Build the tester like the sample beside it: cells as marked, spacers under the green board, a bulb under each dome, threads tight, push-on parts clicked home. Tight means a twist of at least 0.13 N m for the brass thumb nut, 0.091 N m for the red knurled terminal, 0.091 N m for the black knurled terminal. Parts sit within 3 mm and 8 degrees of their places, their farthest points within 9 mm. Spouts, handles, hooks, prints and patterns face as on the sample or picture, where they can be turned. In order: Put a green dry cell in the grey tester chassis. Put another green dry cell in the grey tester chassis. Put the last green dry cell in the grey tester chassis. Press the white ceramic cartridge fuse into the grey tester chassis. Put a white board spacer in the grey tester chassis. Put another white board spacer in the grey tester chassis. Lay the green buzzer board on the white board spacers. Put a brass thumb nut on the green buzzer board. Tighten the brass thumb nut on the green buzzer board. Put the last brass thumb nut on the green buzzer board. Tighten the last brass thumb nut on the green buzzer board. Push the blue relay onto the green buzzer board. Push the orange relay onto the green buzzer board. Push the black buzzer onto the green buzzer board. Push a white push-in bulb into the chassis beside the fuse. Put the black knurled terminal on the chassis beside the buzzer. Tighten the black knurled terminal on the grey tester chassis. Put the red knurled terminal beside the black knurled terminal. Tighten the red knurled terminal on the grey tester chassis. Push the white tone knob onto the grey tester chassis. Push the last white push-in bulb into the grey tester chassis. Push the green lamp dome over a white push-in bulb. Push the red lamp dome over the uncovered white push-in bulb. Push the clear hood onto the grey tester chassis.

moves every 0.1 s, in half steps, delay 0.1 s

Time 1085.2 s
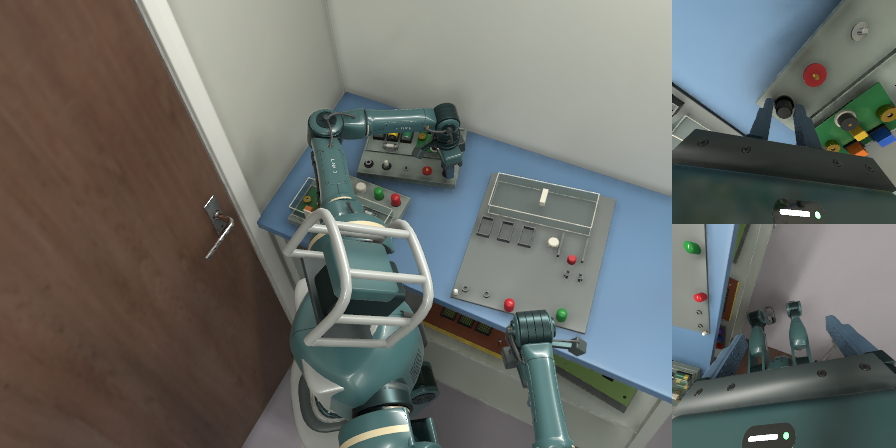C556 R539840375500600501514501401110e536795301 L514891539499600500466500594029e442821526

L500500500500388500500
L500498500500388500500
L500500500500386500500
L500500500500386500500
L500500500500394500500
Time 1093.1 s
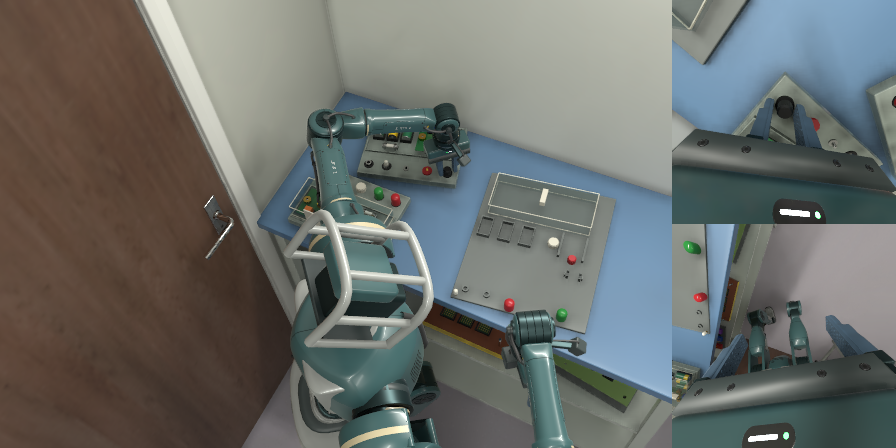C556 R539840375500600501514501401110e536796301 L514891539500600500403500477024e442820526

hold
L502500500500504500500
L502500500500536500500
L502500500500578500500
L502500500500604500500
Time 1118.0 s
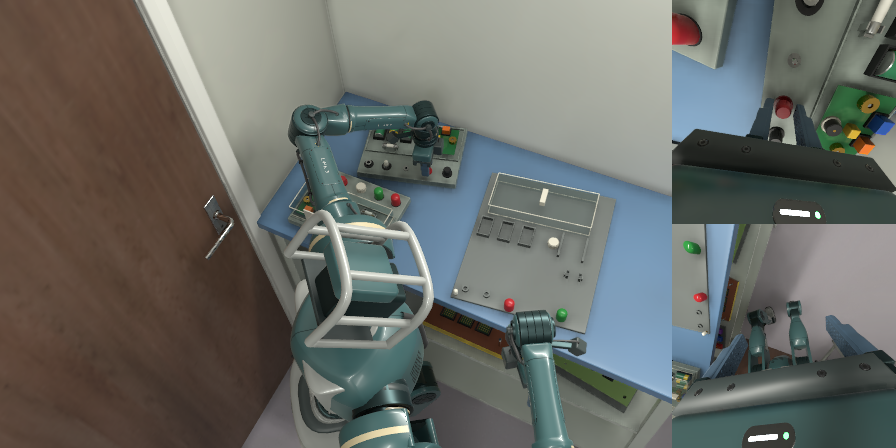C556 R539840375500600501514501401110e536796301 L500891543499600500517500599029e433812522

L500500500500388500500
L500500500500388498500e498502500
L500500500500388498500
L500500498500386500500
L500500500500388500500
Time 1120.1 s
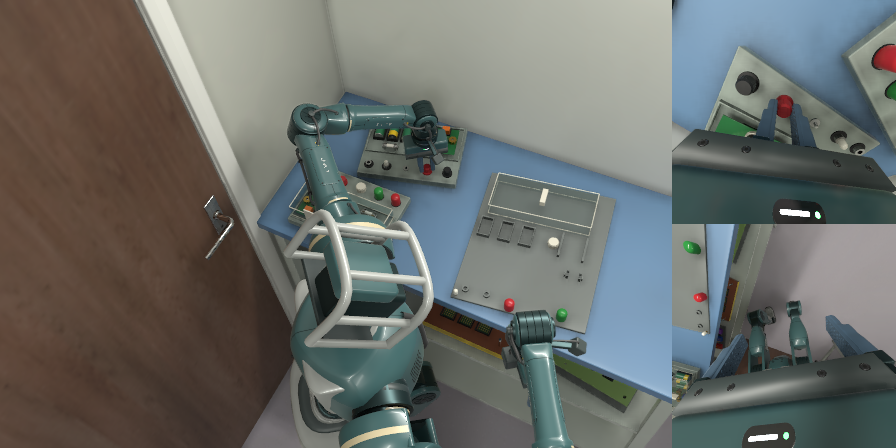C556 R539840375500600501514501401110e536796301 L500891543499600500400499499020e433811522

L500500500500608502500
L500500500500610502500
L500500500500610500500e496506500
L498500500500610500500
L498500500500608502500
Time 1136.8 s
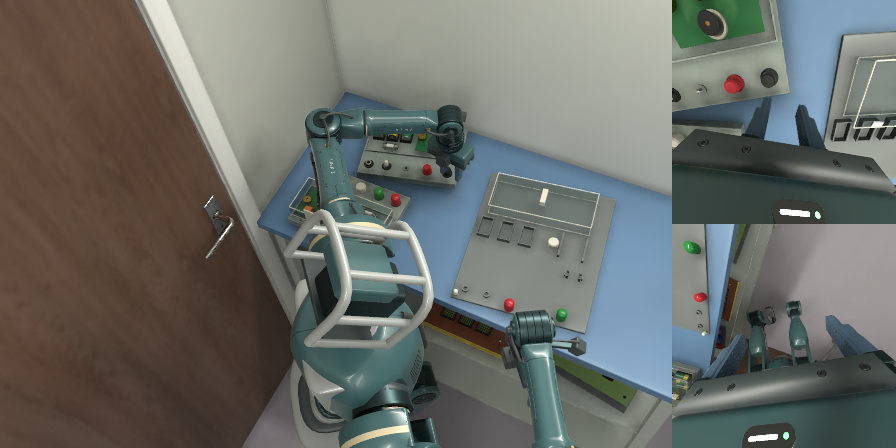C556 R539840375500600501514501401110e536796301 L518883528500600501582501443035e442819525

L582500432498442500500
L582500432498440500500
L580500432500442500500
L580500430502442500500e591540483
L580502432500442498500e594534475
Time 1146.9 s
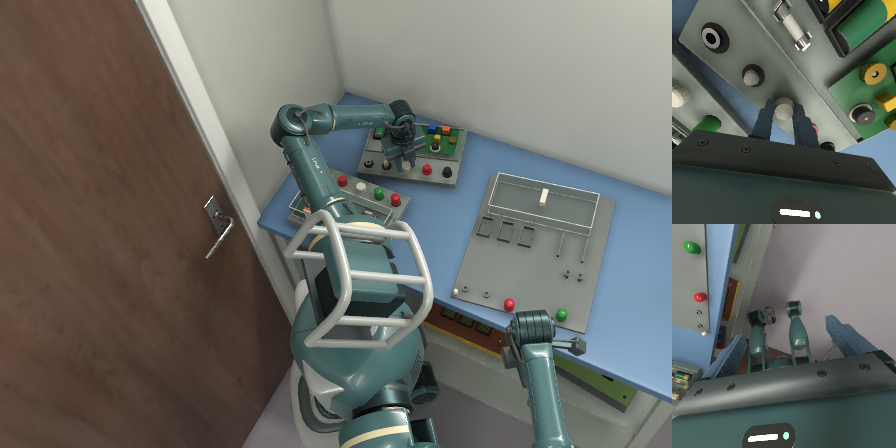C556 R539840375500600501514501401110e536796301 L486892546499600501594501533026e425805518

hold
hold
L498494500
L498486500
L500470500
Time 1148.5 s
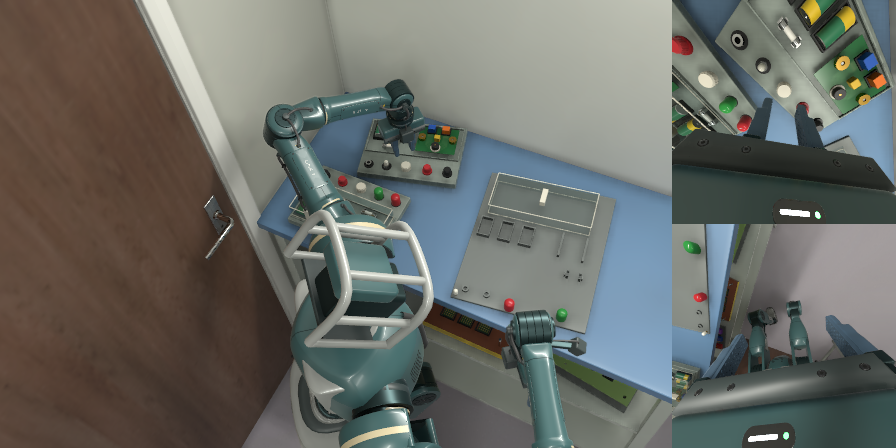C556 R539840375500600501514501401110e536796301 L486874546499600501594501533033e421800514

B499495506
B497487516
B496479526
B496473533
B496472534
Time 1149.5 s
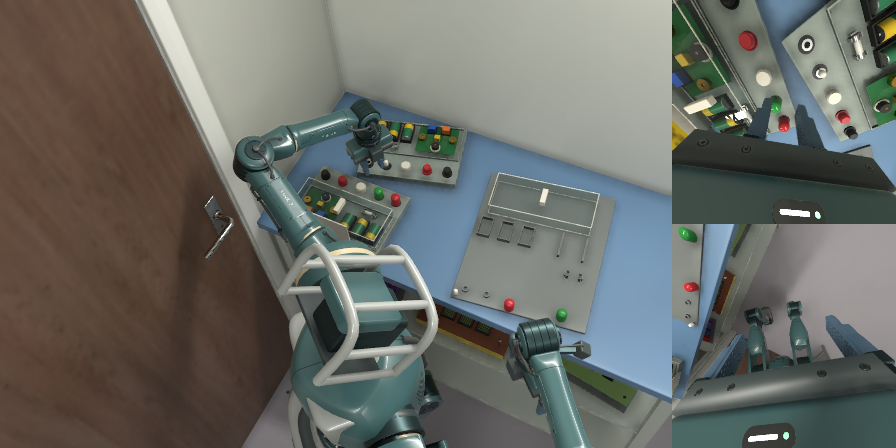C556 R541840371500600501528501404110e548796297 L465874533499600501589501546033e405800493

hold
hold
hold
hold
L500488500
L500476498
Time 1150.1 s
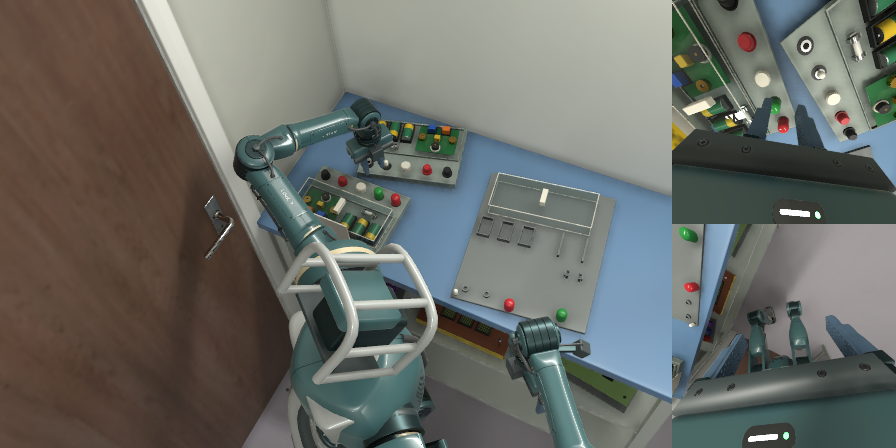C556 R541840371500600501527501404110e547796298 L466874534499600501589501545033e405801494

L504470492
L513472481500502500500
L526480457500506500500
L542488434500510500491
L553494419500514500500
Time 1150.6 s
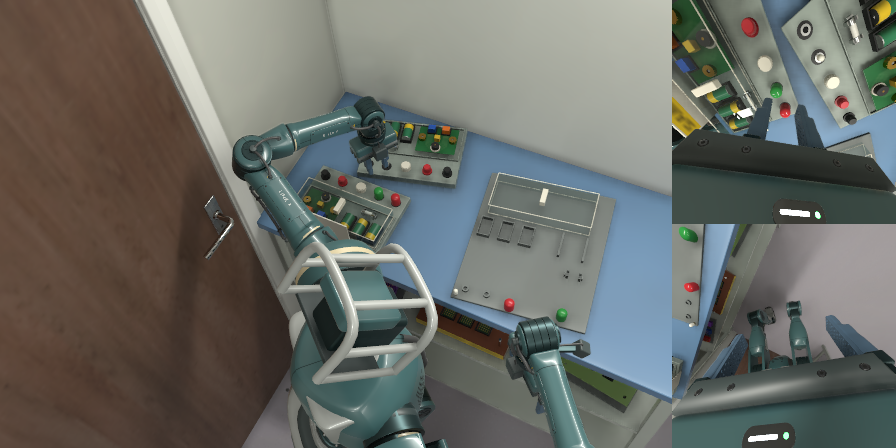C556 R541840371500600501527501404110e547796298 L470867527499600501590501543033e405799493

L557498413498518500500
L557500409498520500500
L557500409500518500500
L559500409500518500500
L559500407498518500500e554558545
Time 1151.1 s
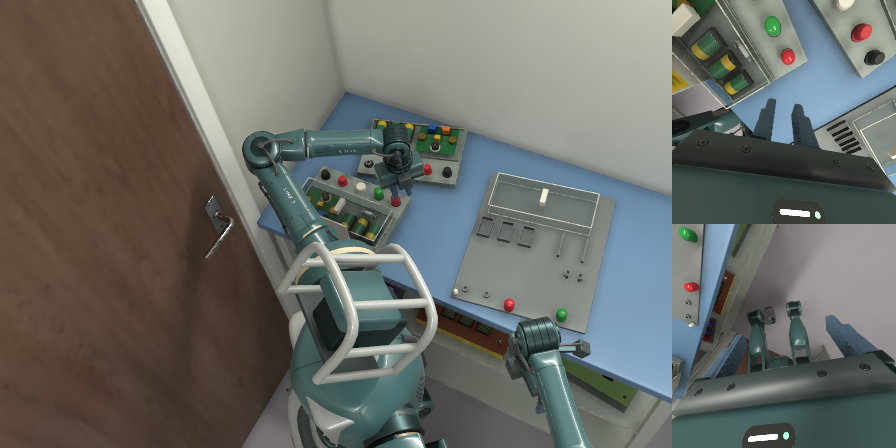C556 R541840371500600501527501404110e547796298 L485867504499600502596501528024e410802497

L557502407498518500500
L557500409498518498500
L555500407498520500500
L553500407500520500500
L553502405500518500500e636604510
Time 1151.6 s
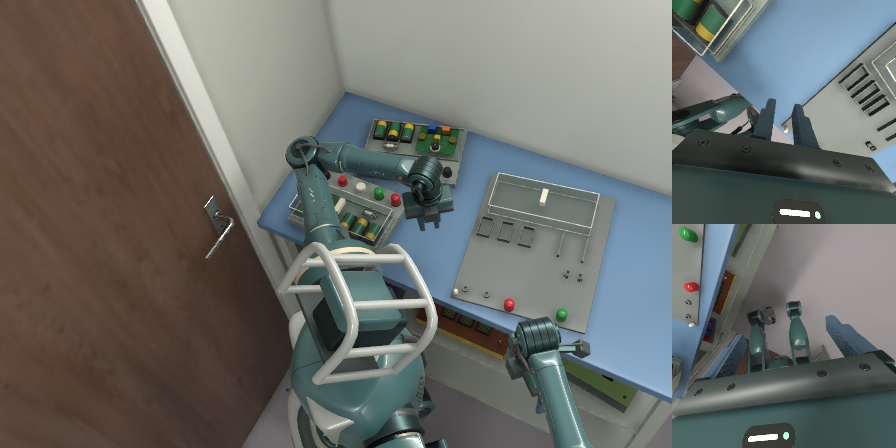C556 R541840371500600501527501404110e547796298 L500866479499600501599501510024e431824509

L550502403498518500500e628554495
L537504404500520500500e615520488
L527512411500520500500e593500487
L516536433500518500500e557494491
L509560454498518500500e522504495
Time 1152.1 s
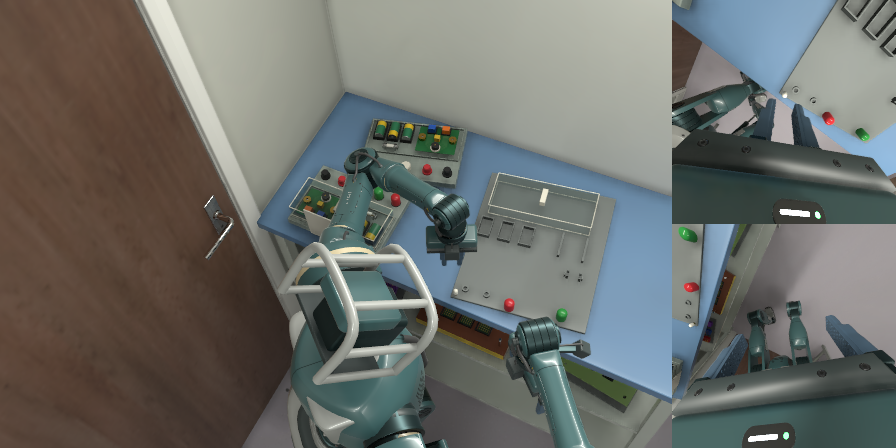C556 R541840371500600500527501404110e547796298 L511869455500600502600500493024e464839508

L503576476498518500500e498524496
L500576492498518500500e484530497
L498560500498514500500e482520499
L500536502500508498500
L500516500
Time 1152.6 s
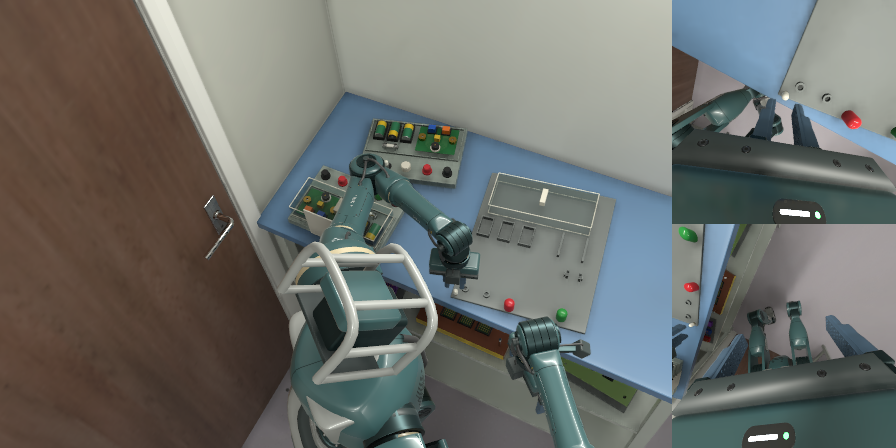C556 R541840371500600501527501404110e547796298 L511886450500600501598501479024e465843507

hold
L500500500
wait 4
L502508502
L502516502498500502500
L502528502
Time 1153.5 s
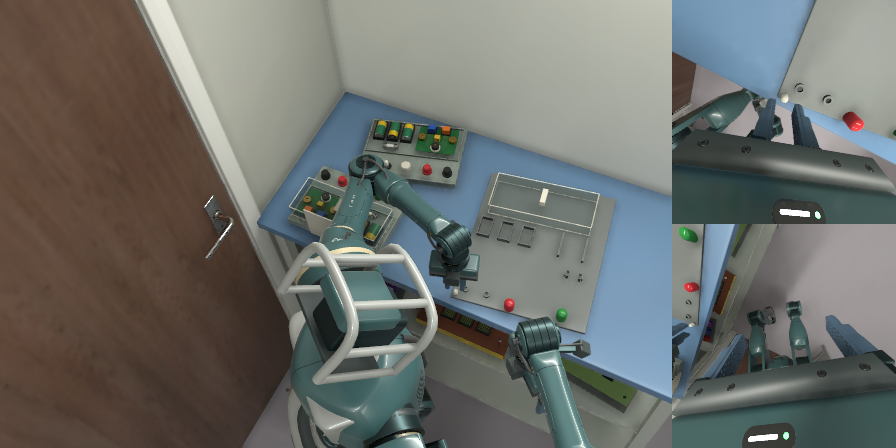C556 R541840371500600501527501404110e547796298 L511888450500600501598500478024e464844507

L502536502
L500532500
L500520500
L500510500
hold
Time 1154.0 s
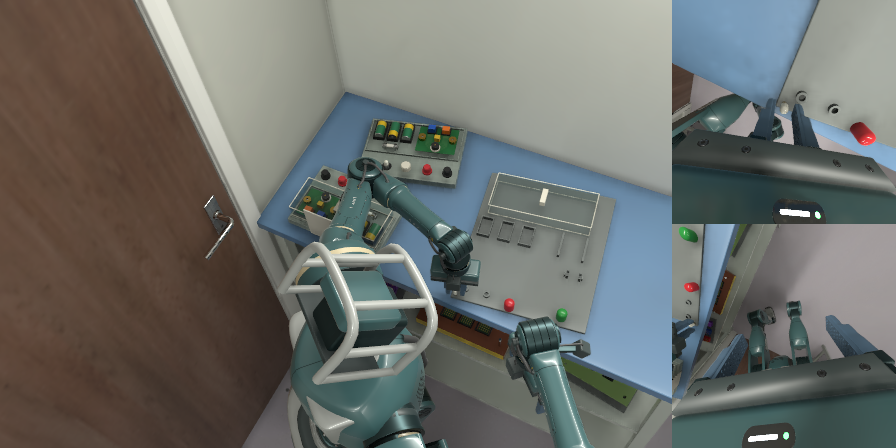C556 R541840371500600501527501404110e547796298 L512895451499600500598501478024e463846507

hold
L500500500500502500476
hold
hold
hold
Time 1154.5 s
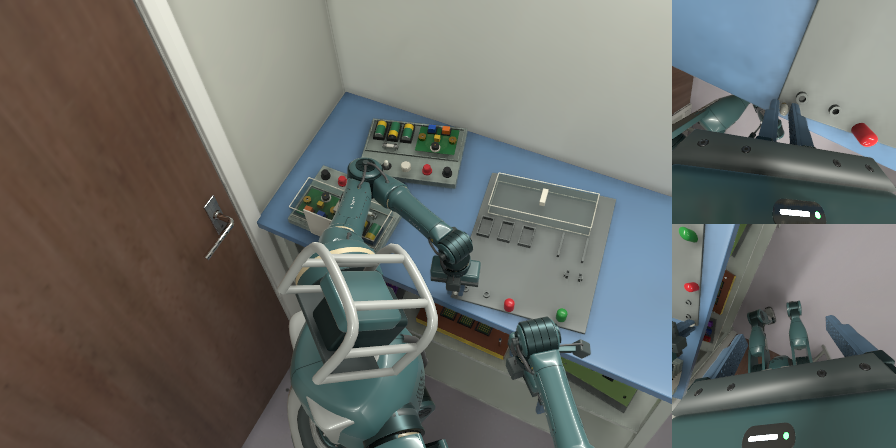C556 R541840371500600501527501404110e547796298 L512896451499600500597500477011e462846507

hold
hold
L500488500
L500474500
L500450500
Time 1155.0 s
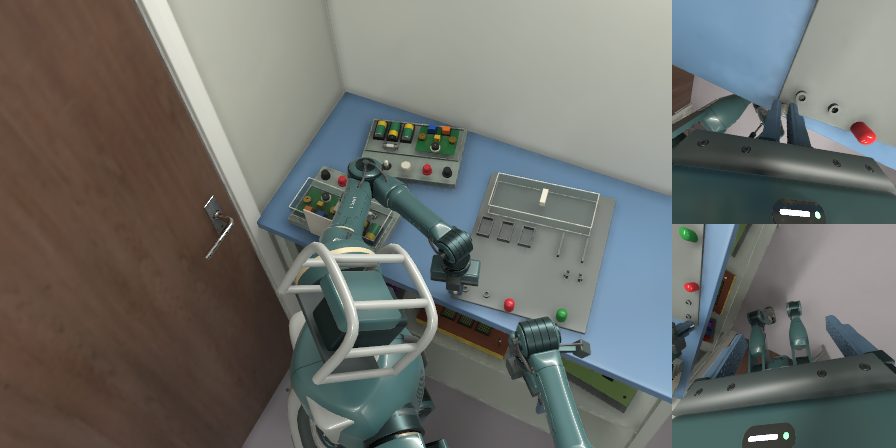C556 R541840371500600501527501404110e547796298 L512894451500600500597500477010e463846507

L500428500
L500408500
L500400502e522454505
L499408516e506444508
L496426534e485462509
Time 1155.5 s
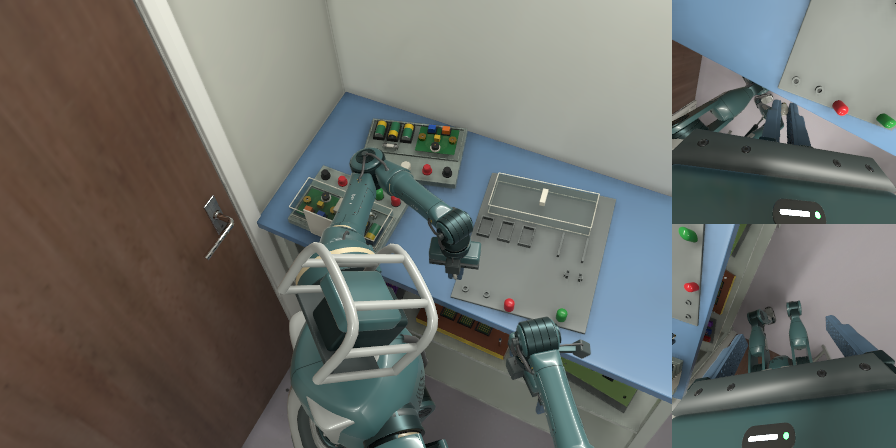C556 R541840371500600501527501404110e547796298 L512872451500600500597500477010e467839508

L489458555
L482486575
L471496591
L460500598
L454500600
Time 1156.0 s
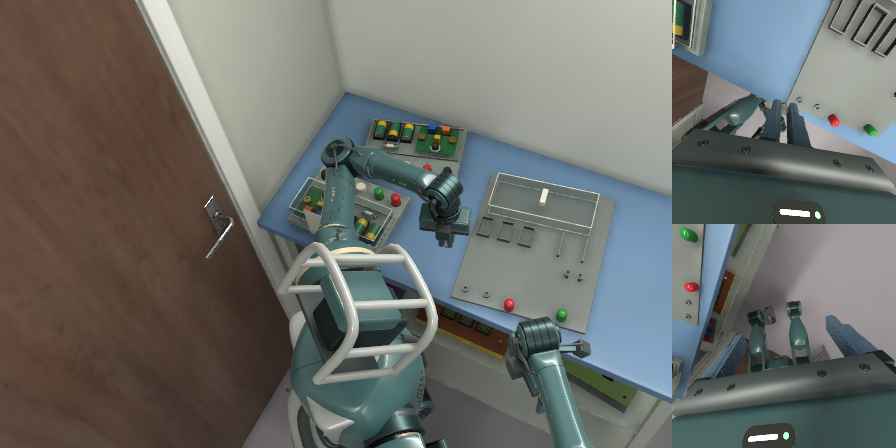C556 R541840371500600501527501404110e547796298 L507864470499600500597501477010e451831511

L452500598
L451500595
L449500595
L449500595
L449500595
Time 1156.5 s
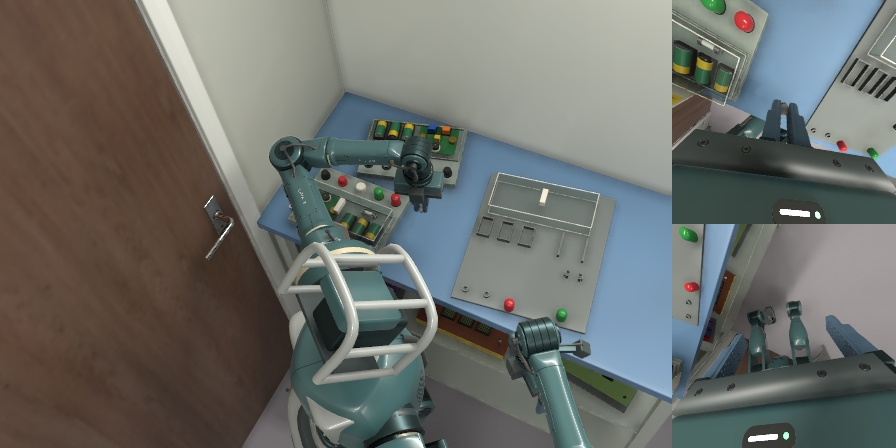C556 R541840371500600501527501404110e547796298 L493864496499600500597501477010e422820507

L449500593e447478473
L449500593e455484475
L449500595e467488480
L446500597e475492485
L447500595
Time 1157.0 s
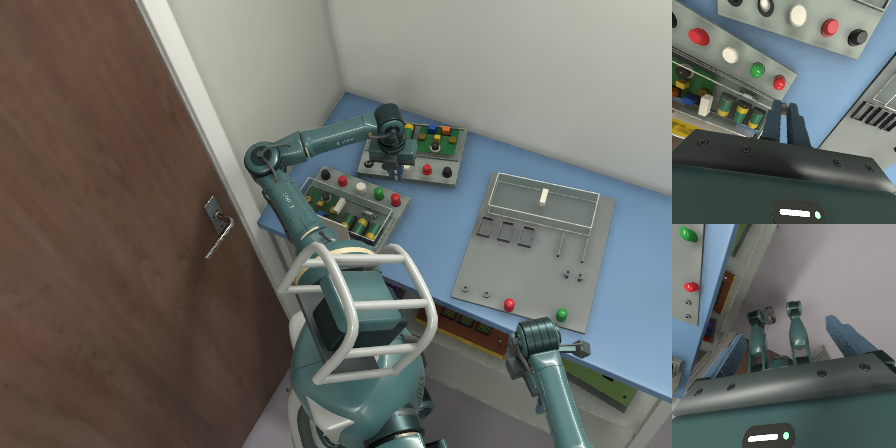C556 R541840371500600501527501404110e547796298 L479864521499600499597501477010e409814500

L449500595
L449500593
L449502591
L455508580
L466514564
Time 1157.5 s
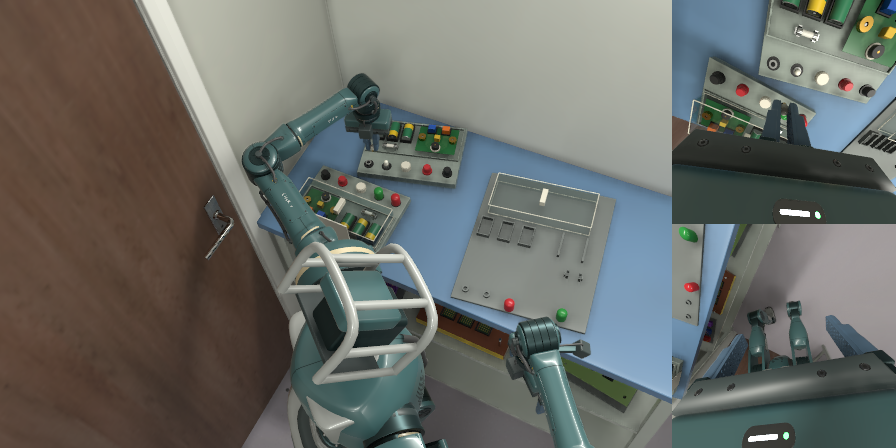C556 R541840371500600501527501404110e547796298 L465864546499600499597501477010e407813499

L480526539502500500500
L491540518
L498558506e504510504
L502566502e504512504
L502556500
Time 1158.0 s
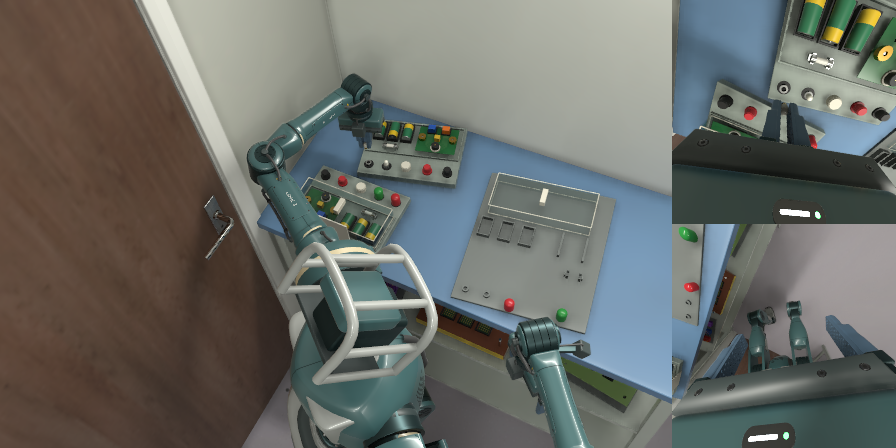C556 R541840371500600501527501404110e547796298 L461875553499600500597501477010e409814500

L500534498
L500516498
hold
hold
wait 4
L498506500
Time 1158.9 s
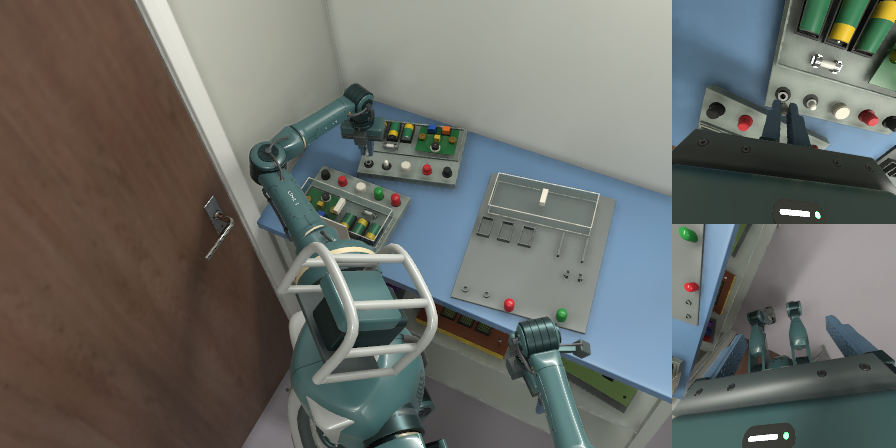C556 R541840371500600501527501404110e547796298 L461882553499600500597501477010e410815501

L496516498
L498528498
L500534500
L500530500
L500522500
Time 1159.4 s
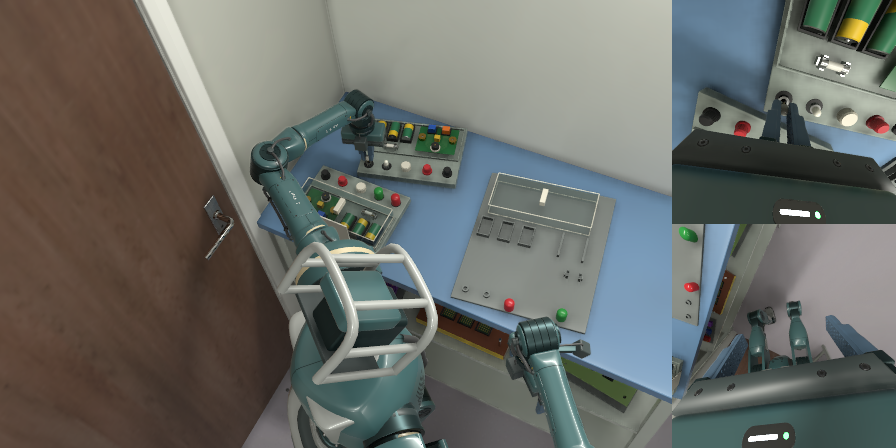C556 R541840371500600501527501404110e547796298 L461888553499600500597501477010e410815501

L500516500
L500514500
L500508500
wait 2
L500510500
L500514500
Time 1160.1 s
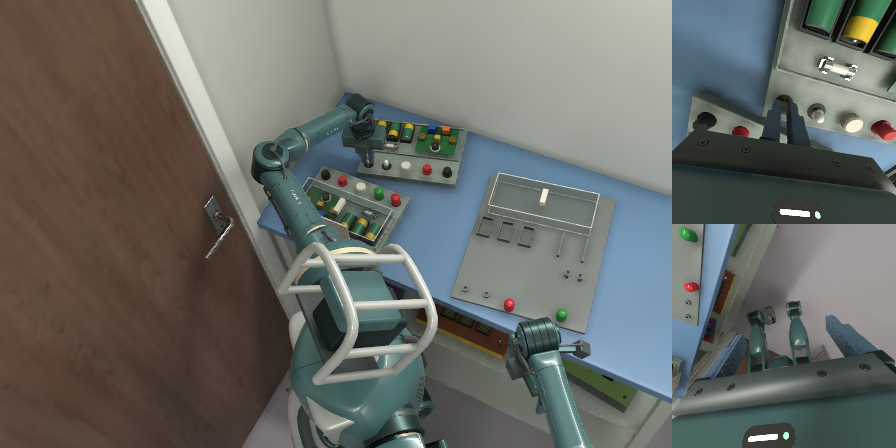C556 R541840371500600501527501404110e547796298 L461890553499600500597501477010e411816501

L500518500
L500524500
L500528500
L500534500
L500538500
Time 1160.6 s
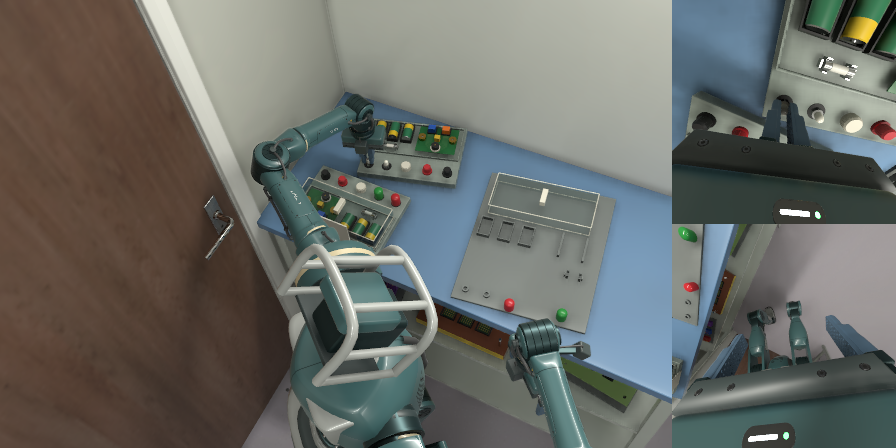C556 R541840371500600501527501404110e547796298 L461890553499600501597501477010e411816501

L500506504498500500500
L500504502
L500504502500500500500
hold
hold
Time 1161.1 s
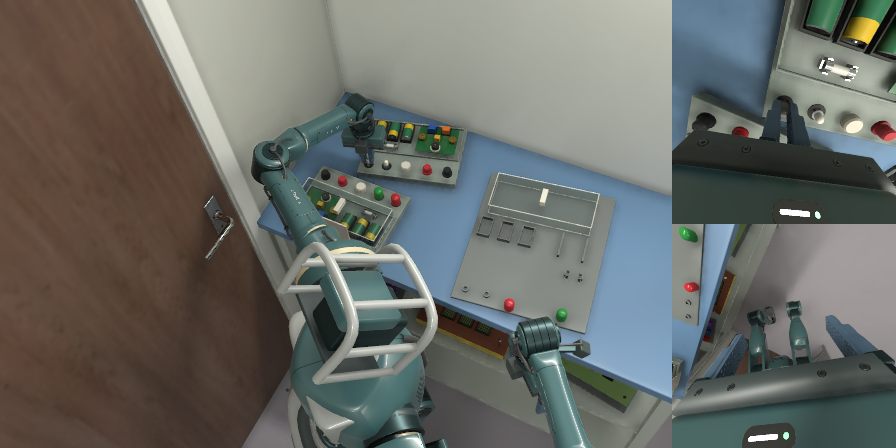C556 R541840371500600501527501404110e547796298 L461891553499600500597501477010e411816501

hold
L500500500
L500498500
L500498500500500500500
hold
hold
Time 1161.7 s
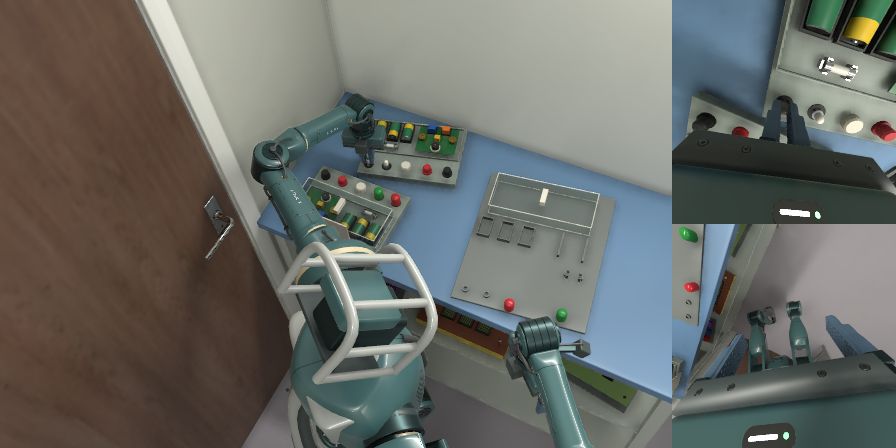C556 R541840371500600501527501404110e547796298 L461891553499600500597501477010e411815501

L500498500500500500510
L500498500500500500507
hold
hold
L500494500
L500482500
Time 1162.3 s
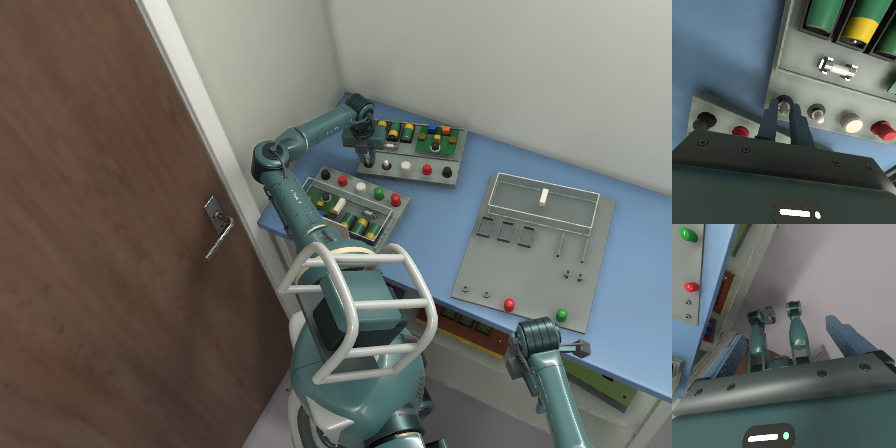C556 R541840371500600501527501404110e547796298 L461890553499600500597501477017e411815501

L500462500
L500436500
L500422500
L500420498
L506436492500500500519
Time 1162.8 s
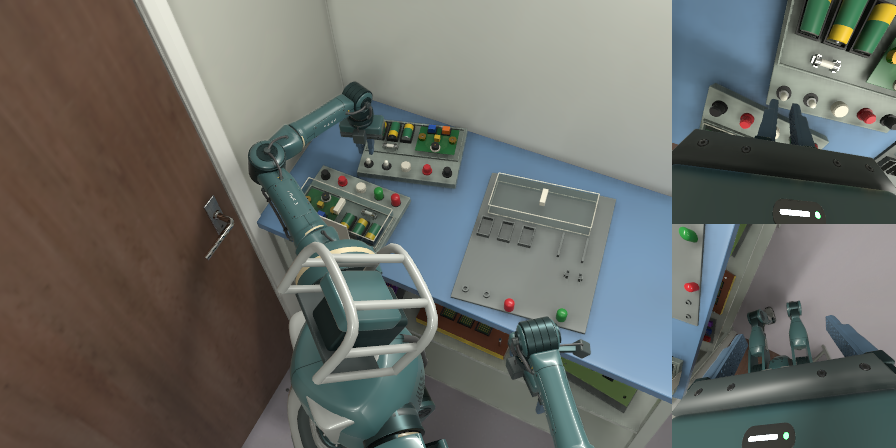C556 R541840371500600501527501404110e547796298 L461878553499600500597501478017e409814500

L517458483
L534476464
L553488443e502506502
L566496428e508510506
L572498422e515510511
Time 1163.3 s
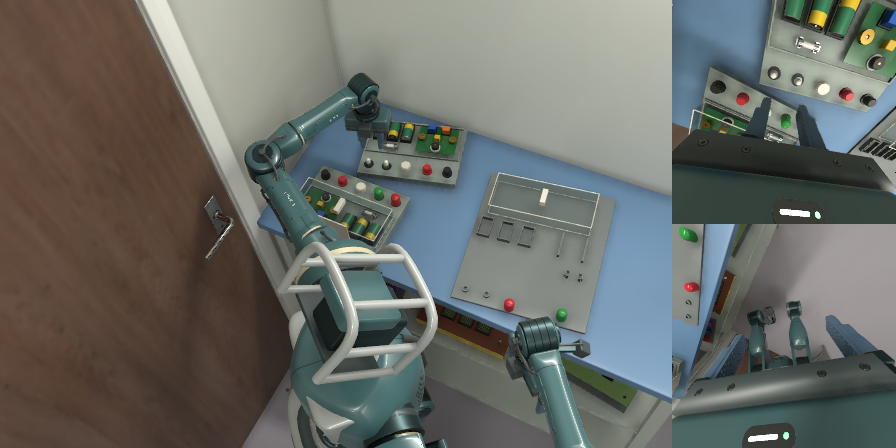C556 R541840371500600501527501404110e547796298 L468867546499600500597501478036e409813500

L573500418e525512515
L573502416
L575500418
L575500418
L575502418
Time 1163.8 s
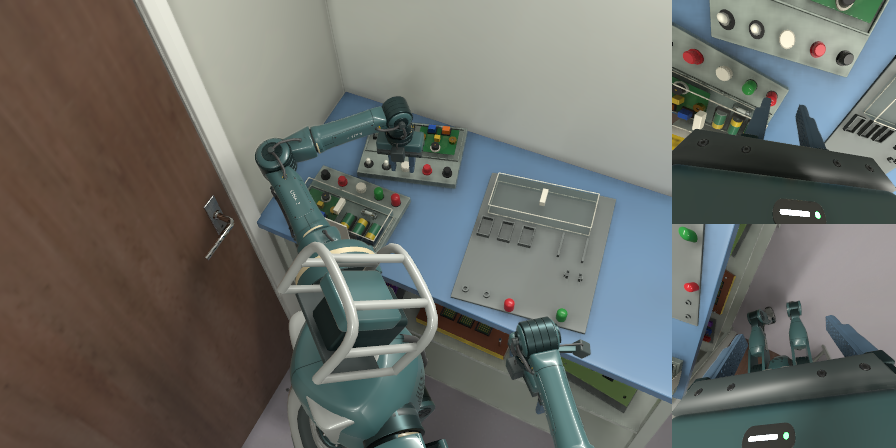C556 R541840371500600500527501404110e547796298 L487867524499600501597501478036e416816504

L573502418
L573500418
L575500418
L575500418
L575500418
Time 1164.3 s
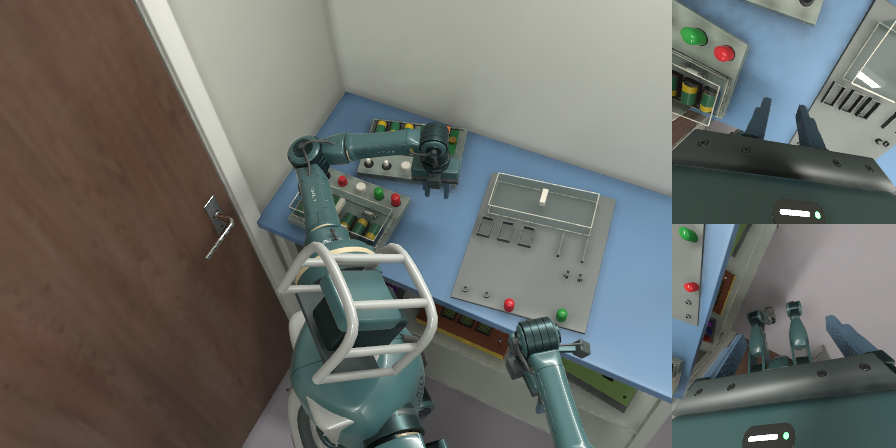C556 R541840371500600501527501404110e547796298 L507867502499600501597501478036e435826510

L573500418e602532500
L573502418e605526492
L573500418e603514486
L575500418e601496480
L575500418e596476475
